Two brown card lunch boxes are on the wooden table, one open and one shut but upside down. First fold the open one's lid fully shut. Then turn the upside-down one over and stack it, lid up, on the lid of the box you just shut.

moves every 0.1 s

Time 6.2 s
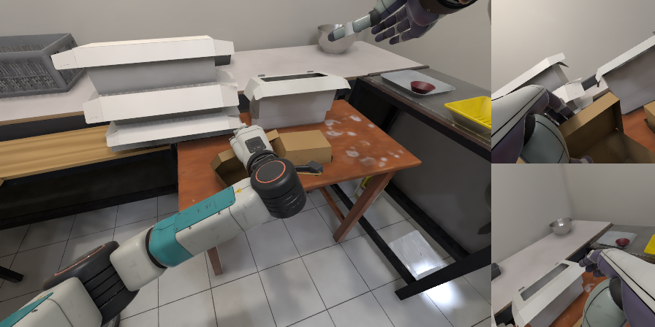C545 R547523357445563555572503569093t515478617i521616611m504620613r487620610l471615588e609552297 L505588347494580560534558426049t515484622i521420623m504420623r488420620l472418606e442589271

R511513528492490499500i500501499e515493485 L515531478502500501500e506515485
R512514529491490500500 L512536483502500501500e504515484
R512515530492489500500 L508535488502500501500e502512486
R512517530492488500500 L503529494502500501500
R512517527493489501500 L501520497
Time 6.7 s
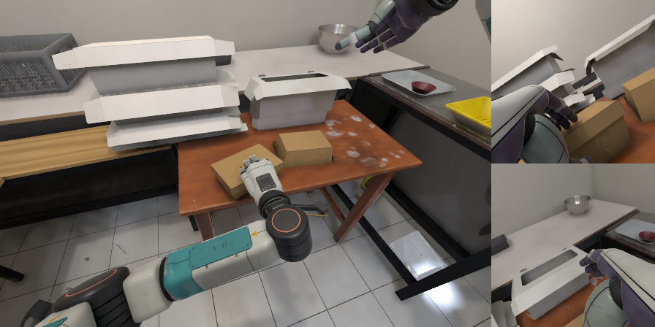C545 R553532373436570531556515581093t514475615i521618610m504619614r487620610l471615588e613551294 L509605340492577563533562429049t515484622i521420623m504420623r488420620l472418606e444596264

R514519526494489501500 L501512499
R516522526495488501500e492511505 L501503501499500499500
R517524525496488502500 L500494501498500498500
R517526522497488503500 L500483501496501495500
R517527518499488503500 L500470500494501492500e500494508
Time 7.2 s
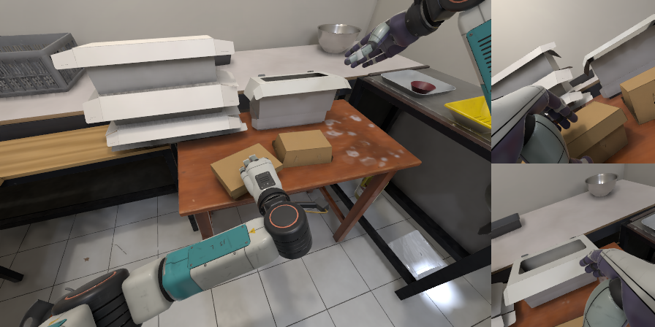C545 R561545385428569509535524591093t514475615i521618610m504619614r487620610l471615588e609556296 L510602340497580560536557426050t515484622i521420623m504420623r488420620l472418606e444597263

R516529514500488504500 L497465501492500489500e501492509
R514531512502488506500 L494470504490499487500e501494507
R515531506504489506500 L494475504490500486500
R515531502505490507500 L494480504490501486500
R515530499506490508500 L493484504490500486500
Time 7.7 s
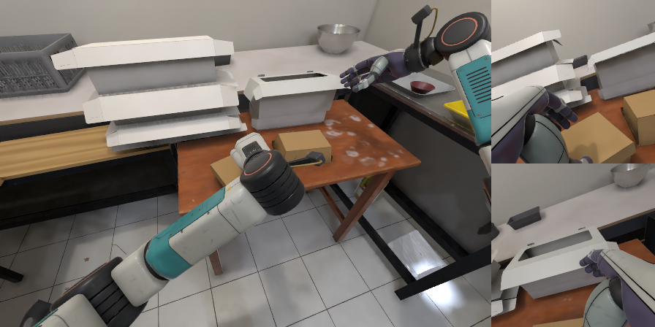C545 R569562389420560496511521597093t514475615i521618610m504619614r487620610l471615588e607564293 L507588342519588544547532417049t515484622i521420623m504420623r488420620l472418606e445594266

R515529496507491508500 L493487505490500486500e499497504
R515529494507492508500 L494489504490501486500e493492508
R515529494507492508500 L493490504490500487500e492491508
R514530494507492508500 L492490505490500487500e494493506
R512532495507492508500 L493491505490500486500e492492506
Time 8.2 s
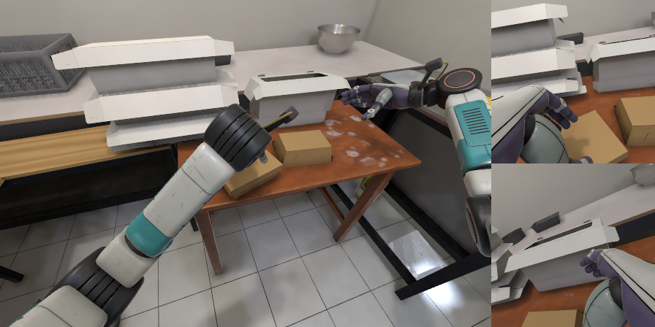C545 R577578386413547490493508599093t514475615i521618610m504619614r487620610l471615588e604574290 L505583344543586527551502414049t515484622i521420623m504420623r488420620l472418606e443591269

R508533497506493507500 L493491505490500486500e488490507
R503532499505494506500 L493491505490501486500e486489507
R498530500504496504500 L493491505490501486500e486490507
R493528502502498502500 L492492505490500486500e486490506
R491525503501499501500 L493491505490500486500e486489505
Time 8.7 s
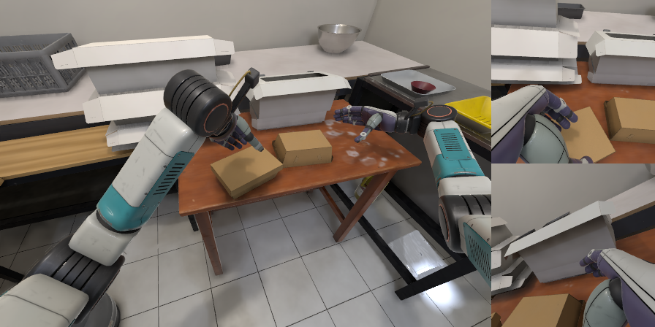C545 R576595386410540486484500599093t514475615i521618610m504619614r487620610l471615588e597578293 L502578346565575512547472416049t515484622i521420623m504420623r488420620l472418606e435586273

R489523504 L493491505490501486500e486489504
R489521504 L493493504491501488500e487491503
R491516504 L495495503493500490500e490493502
R495509502 L497495502495500494500e494495502
R498504500 L499497501498500497500e498498501
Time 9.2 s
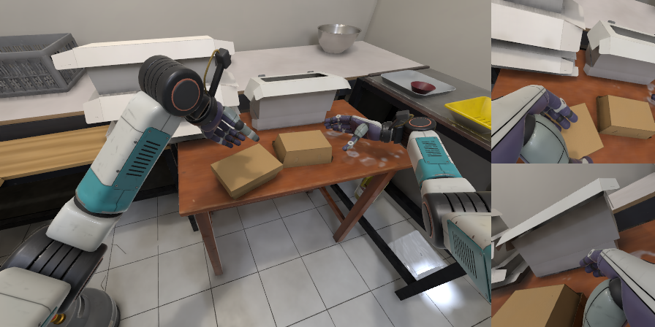C545 R572604388410540486484500599093t514475615i521618610m504619614r487620610l471615588e593580295 L500574347578563502540454421049t515484622i521420623m504420623r488420620l472418606e430581274

hold
L500500499
R500499500
R497502500
R492509499500499500500
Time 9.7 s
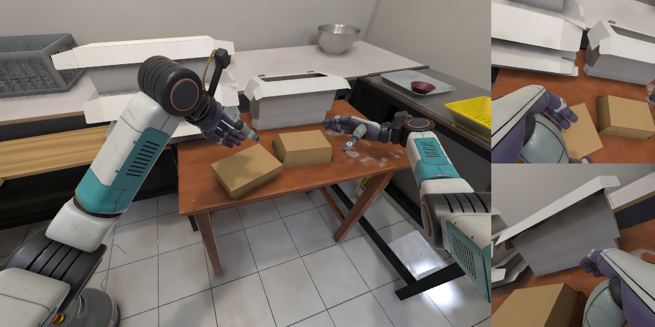C545 R571605388410540486484500599093t514475615i521618610m504619614r487620610l471615588e592580295 L500574347578563502540454421049t515484622i521420623m504420623r488420620l472418606e429581274

R487513497
R483510497
R483506497
R485502497
R489500498
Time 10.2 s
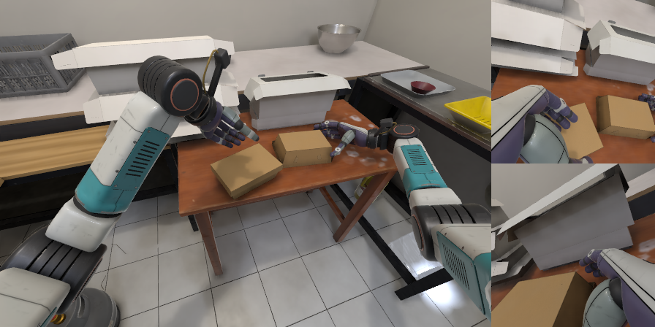C545 R563609386410540485484500599093t514475615i521618610m504619614r487620610l471615588e589585292 L499574348578563502540454421049t515484622i521420623m504420623r488420620l472418606e429581274

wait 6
R500499500
hold
hold
Rt501501500i500498501m500498501r500498501l501498502
R499499499t501505502i500495504m500495504r500495504l501495504
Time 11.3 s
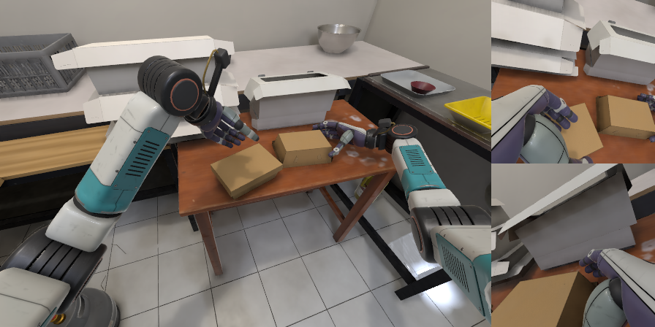C545 R562609386410540485484500599093t514476615i521617610m504618615r487619611l471613589e589586292 L500574348578563502540454421049t515484622i521420623m504420623r488420620l472418606e429581274

Rl500495504
R499500500t501505502i500495503m500495503r500495503l500496504
Ri500493504m500494504r500494504l500495504
Rm500494503r500494504l500495504
Rt500502501i500495503m500495503r500495503l500496503
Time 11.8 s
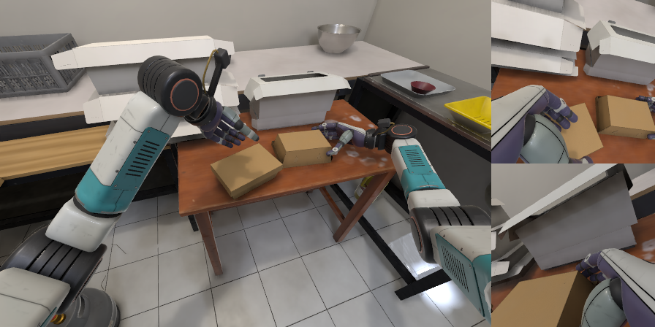C545 R562609386410540485484500599093t515482618i521608616m504609621r488611617l472605596e589586292 L500574348578563502540454421049t515484622i521420623m504420623r488420620l472418606e429581274

Rt500503502i500495503m500494503r500497501l500495503
Rt500498499i500495503m500495502l500494503 Ll501501500
Ri500495502m500495501 Lt500507501i500492499m500496500r500499500
Ri500495501m500495500l500499501 Lt499524501i500474494m500482498r500490499l500498500
Ri500497501m500495500l500501500 Lt501541492i500463486m500468492r500477496l499488496
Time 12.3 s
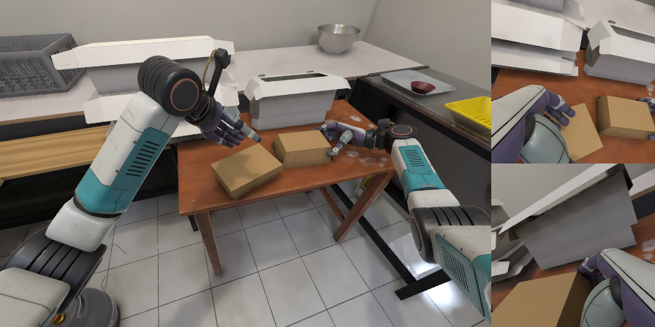C545 R562609386410540485484500599093t515480617i521600620m504601623r488609617l471600599e589586292 L500574348578563502540454421079t514500624i521403620m504409622r488414619l473417606e429581274

Rm500495500 Lt500542484i500463481m500457483r500460487l496469484
Ri500501500m500495500r500501500l500499501 Lt498529483r500462483l496465476
Ri500499500m500495500l500497502 Lt500513488i500486489m500483490r500474485l497472475
Rm500499500 Lt501505494i500494494m500492494r500487491
Rl501496502 Lr500494496
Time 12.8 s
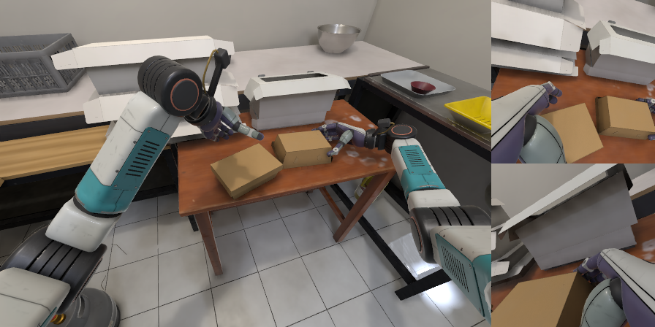C545 R562609386410540485484500599093t515480617i521599620m504598623r488610617l471597601e589586292 L500574348578563502540454421093t515537606i521370600m504370605r487369601l468377578e429581274

Ri500501500m500501500l501496502 Lt500499500i500505504m500502502r500500501l501503504
L500499500499500499500t500495503i500509508m500507507r500505505l502506508e497498501
Rl500496502 L500500500498500498500t500491505i500512510m500511509r500509508l503509510e494496501
Ri500499500l500496502 L499500501498500497500t500491508i500506504m500506504r500511509l502504505e493496500
Ri500496501l500496502 L498499501497500496500t500493507i500505504m500506504r500506505l501504504e493496500
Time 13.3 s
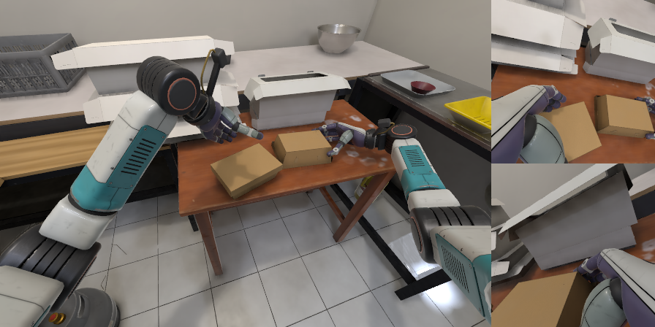C545 R562609386410540485484500599093t515480617i521600620m504598623r488610617l472591604e589586292 L499574348580560500538450422093t515528612i521381609m504379612r488379609l471384587e427580274

Ri500499500l500496501 L498499501496500495500r500504503e493496500
Ri500501500l500496501 L498499501496500495500t500495503i500501500m500500501
Rt500504502i500504499m500498501r500497501l500507497 L498499501497500495500t501487506i500506502m500503501e494497500
R500498499t500511504i500499500m500496501r500496501l500508497 L499500501497500495500t500500499i500500501m500501501e492496500
R503493500501500500500t501517504i500495501m500494500 L499500501496500495500t500498501i500501501m500502501e493495500
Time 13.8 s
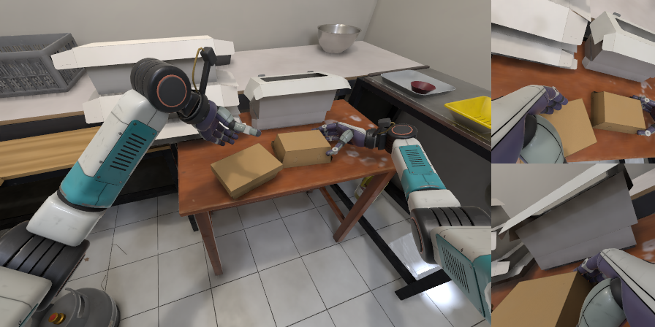C545 R562609386410540485484500599093t516484619i521600620m504599623r488608618l472594602e589586291 L499574348585552496533441426093t514520618i521385612m504382615r488381611l471386589e424578274

R507487501503500500500t500516503i500494501m500492500 L499499501496501495500t500490504i500505503m500504502
R511479501504500500500t497513502i500493502m500489500 L499499501497501495500t501503499i500500499m500499500e494496500
R513473501506500500500t495511501m500487500 L499500501497500495500t500506497i500497499
R513470499509500500500t494511501r501495502 L498499501496500495500
R510472496511500500500t494511501m501488501l500499500 L499499501496500495500i500498499e499500499
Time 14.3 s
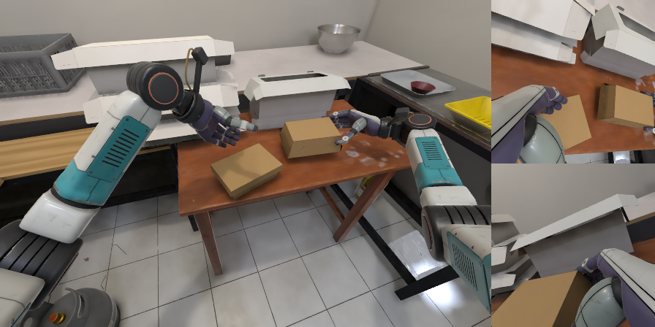C545 R568596387410542490484488598093t517487620i521601620m503600623r488610617l472595602e593584291 L498574349590543492526433430093t515523616i521383611m504382615r488381611l471386589e422577274

R504477492514501501500 L499500501496500495500t500501499
R498483489517501501500 L499499501497500495500
R495488486518500501500 L499500501497500495500e499501499
R494489486518500501500t496510500i500492502r500494502 L499499501496500495500e496498500
R492490485517500500500 L499499501496500495500e495497500
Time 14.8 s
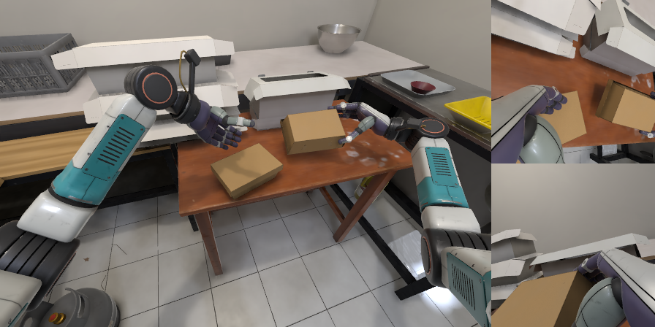C545 R567588381409542505485457589093t515486620i521600620m504599623r488609617l472594602e592591283 L498573350594533490519426435093t515523616i521383611m504381615r488381611l471386589e421577274

R492491485517500500500 L499500501496500495500
R493491485517500501500 L499500501497500495500e498500499
R493491486518500501500 L500500501497500495500
R492491486518500501500 L499499501496500495500
R492491486517500501500t495510501 L499499500496500495500
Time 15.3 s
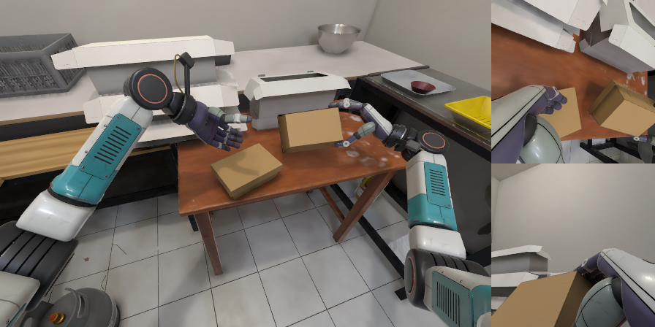C545 R563583373409537519486430570093t515486620i521600620m504599623r488609617l472594602e585600276 L498573350597523488511421440093t515523616i521383611m504381615r488381611l471386589e421577274

R492491485517500501500 L500500500497500495500
R492491485518500501500 L500500501497500495500
R492491486518500500500 L500499501496500495500
R492492486517500500500 L500499501496500495500
R492492486517500501500 L501500501496500495500
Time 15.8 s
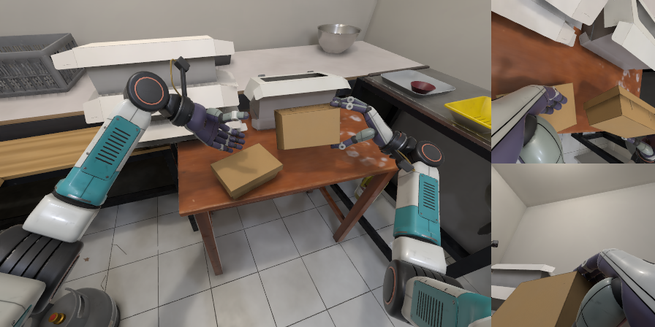C545 R558578366409528531487411543093t514485620i521600620m504599623r488609617l472594602e576605272 L498572351598513486503416446093t515523616i521383611m504381615r488381611l471386589e422578273

R493491486518500501500 L501500501497500495500
R492491486518500500500 L500500500497500495500
R492491486517500500500t497510501m501489500r500494502 L500499500496500495500
R492491487517500501500 L501499501496500495500
R493492487518500501500 L502500501497500495500
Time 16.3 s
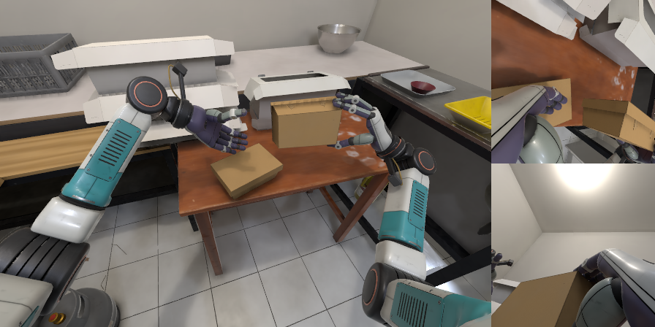C545 R554573359409515539489401511093t515485620i521600620m504599623r488609617l472594602e568608271 L498572351599502486495413452093t515523616i521383611m504381615r488381611l471386589e424580273

R493492486518500501500 L504499501497500495500
R492491486517500500500 L505499500496500495500
R492492487517500500500 L507499500
R492492487518500501500e497501499 L509499499499500498500
R492492487518500501500e503501497 L510498499
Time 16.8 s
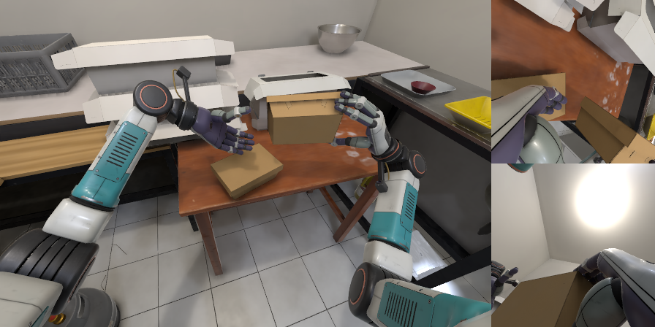C545 R550568352409499542490403478093t515485620i521599620m504599623r488608617l472594602e562609271 L502572352599495486489411456093t515523616i521383611m504381615r488381611l471386589e427581273

R493492487517500500500e500500499 L511498498
R494493489513500500500e498500501 L509498499
R496495492510500500500t498510501 L505499500
R498497496e502500500
L500499499
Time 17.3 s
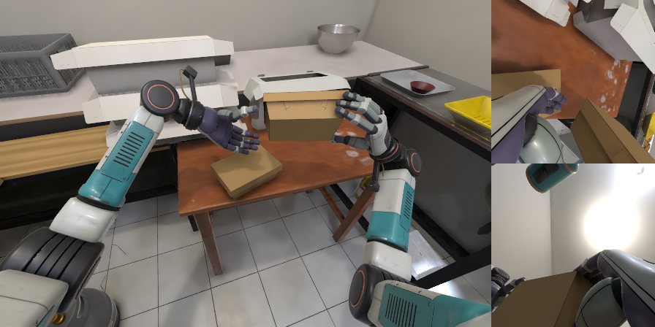C545 R548565347410492542490409460093t516485620i521600620m504598623r488608617l472594602e562609271 L505571352599495486489411456093t515523616i521383611m504381615r488381611l471386589e429581274

R499499500500499500500 L500500499
R499500500
R501500500
L502499500
R500499499 L510498499499501501500
